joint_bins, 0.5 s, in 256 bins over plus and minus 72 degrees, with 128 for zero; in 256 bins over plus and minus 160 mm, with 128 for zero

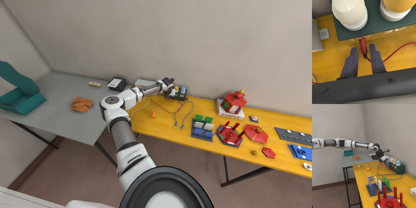R joints -48 86 101 83 -71 -55 142, 917 60 45, 47 -4 -88, -7 -100 1, 22. Torso joints 645. Camera 248 16 657, 67 14 -72, 20 -98 0

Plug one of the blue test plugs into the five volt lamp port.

126 137 127 147 135 112 86 52 124
